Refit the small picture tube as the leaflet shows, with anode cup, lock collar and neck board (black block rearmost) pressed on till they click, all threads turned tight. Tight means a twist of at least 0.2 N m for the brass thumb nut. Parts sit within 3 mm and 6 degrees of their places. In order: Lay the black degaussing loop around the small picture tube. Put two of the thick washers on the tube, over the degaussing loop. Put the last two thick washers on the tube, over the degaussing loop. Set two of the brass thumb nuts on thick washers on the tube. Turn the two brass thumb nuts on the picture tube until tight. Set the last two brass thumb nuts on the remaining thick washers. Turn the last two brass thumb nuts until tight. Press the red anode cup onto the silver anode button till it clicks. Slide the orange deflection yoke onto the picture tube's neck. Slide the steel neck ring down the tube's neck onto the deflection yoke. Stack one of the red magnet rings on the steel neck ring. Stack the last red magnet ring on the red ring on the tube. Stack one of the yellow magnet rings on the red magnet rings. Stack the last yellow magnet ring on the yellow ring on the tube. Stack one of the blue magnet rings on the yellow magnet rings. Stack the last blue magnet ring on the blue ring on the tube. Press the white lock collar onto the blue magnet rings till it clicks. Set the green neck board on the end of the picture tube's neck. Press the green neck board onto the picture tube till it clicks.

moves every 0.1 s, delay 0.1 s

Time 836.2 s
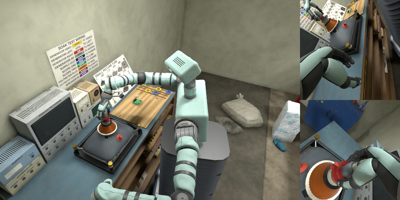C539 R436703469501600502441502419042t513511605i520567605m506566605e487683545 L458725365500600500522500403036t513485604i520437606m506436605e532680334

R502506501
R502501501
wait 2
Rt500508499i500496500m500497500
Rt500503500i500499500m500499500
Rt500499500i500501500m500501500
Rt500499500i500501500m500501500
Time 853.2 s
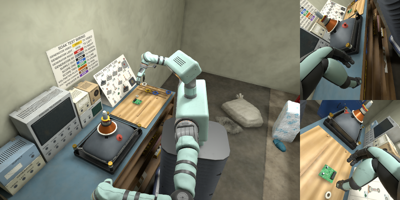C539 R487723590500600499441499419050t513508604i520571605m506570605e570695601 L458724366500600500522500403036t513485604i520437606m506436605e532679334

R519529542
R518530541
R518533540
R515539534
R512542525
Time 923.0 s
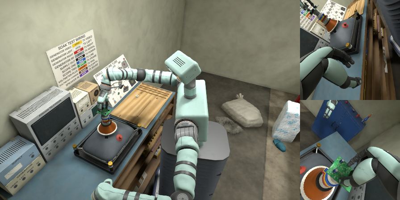C539 R436688470499600498455497411023t512515605i513564606m505536563e486676545 L458725365500600500522500403036t513485604i520437606m506436605e532680334

hold
Ri500501500
hold
R499499502
R494500505501500500500
R491500506502500499500
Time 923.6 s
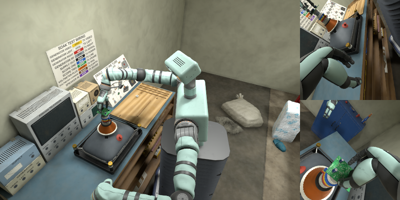C539 R435689470499600498455497411026t513512605i513567606m505536563e486676544 L458725365500600500522500403036t513485604i520437606m506436605e532680334

R490500506
R493500505501500500500
R498499503
hold
hold
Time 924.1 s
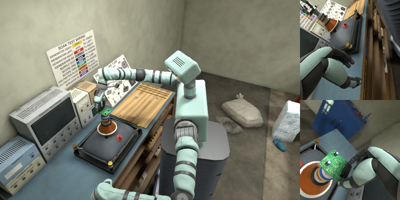C539 R431689472500600500455500411026t513512605i513567606m505536563e486675542 L458725365500600500522500403036t513485604i520437606m506436605e532680334

Rt500504500i500497500
Rt500506500i500495500
Ri500495500
Rt500506500i500494500
Rt500506500i500499500
Rt500503500
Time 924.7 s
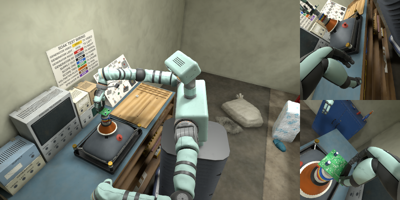C539 R431689472500600500455500411018t513518605i513562606m505536563e486675542 L458725365500600500522500403036t513485604i520437606m506436605e532680334

Rt500506498i500493498m500500499
Rt501512497i501485497m500500497
Rt501516495i502481495
R501497501m500500497
R501495501t501517496m500500497
hold
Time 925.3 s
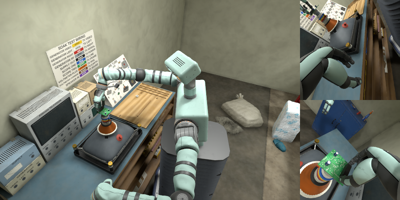C539 R431689472500600500455500411016t513519604i513561605m505536559e486675542 L458725365500600500522500403036t513485604i520437606m506436605e532680334

Rm500500497
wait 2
Rt501513497i502487497m500500498
Rt500504499i500496499m500501500
Rt500499500i500501500m500500501
R502496501t500499500i500501500
Rt500498500i500502500
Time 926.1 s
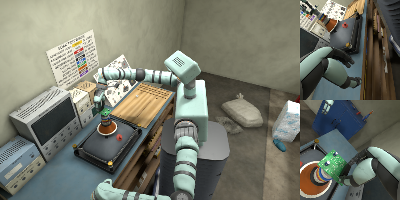C539 R431688472500600500455500411019t513518605i513562605m505537556e486674542 L458725365500600500522500403036t513485604i520437606m506436605e532680334

Rt500498500i500502500
Rt500493500i500505500m500500501
Rt500490500i500509500m500500503
Rt500492500i500506500m500500504
Rm500500504
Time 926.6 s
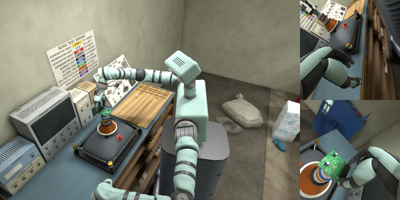C539 R431688472500600500455500411031t513509605i513570605m505536559e486674542 L458725365500600500522500403036t513485604i520437606m506436605e532680334

Rm500500503
hold
R502496501
R502487501
R503477503
R511472511500502500500
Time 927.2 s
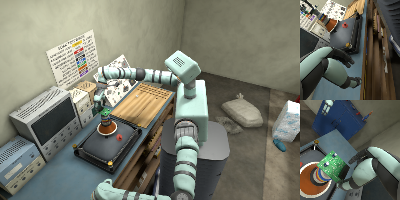C539 R431686472500600500455500411033t513508605i513570605m505536562e486673542 L458725365500600500522500403036t513485604i520437606m506436605e532680334

R520473520500505500500
R528480528500507500500
R533489533500508500500e514500538
R535493535500508499500
R535494534500508499500
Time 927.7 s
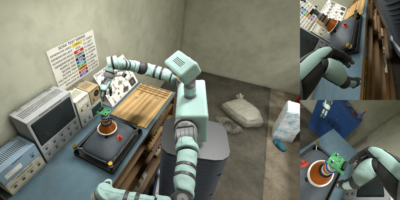C539 R444675485499600500445499417033t513508605i513570605m505536562e493667560 L458724365500600500522500403036t513485604i520437606m506436605e532680334

R534494533500508499500
R533494532500508499500
R527495526500507498500
R520497519500504498500
R511498511500502499500
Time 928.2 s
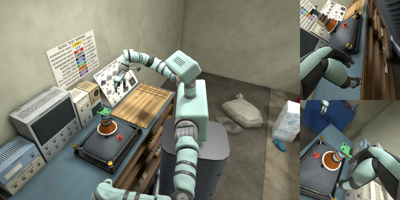C539 R459673500499600500434499425033t513507605i513570605m505536562e503665575 L458724365500600500522500403036t513485604i520437606m506436605e532680334

hold
hold
hold
hold
hold
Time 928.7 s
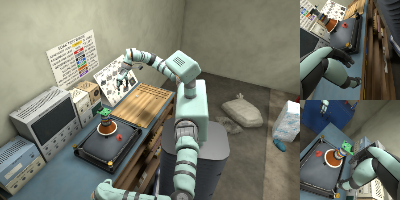C539 R461673502500600500433500426033t513507605i513570605m505536562e505664578 L458725365500600500522500403036t513485604i520437606m506436605e532680334

hold
hold
hold
hold
hold
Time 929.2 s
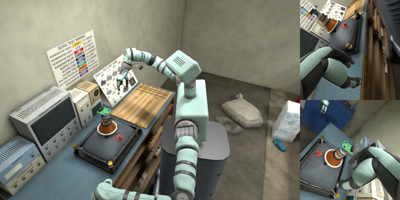C539 R462673502500600500433500426033t513507605i513570605m505536562e505664578 L458725365500600500522500403036t513485604i520437606m506436605e532680334

hold
hold
hold
hold
hold
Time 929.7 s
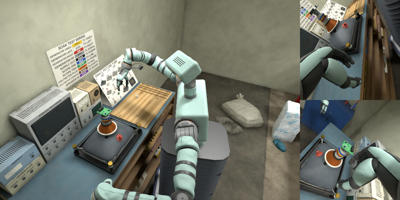C539 R462673502500600500433500426033t513507605i513570605m505536562e505664578 L458725365500600500522500403036t513485604i520437606m506436605e532680334

done
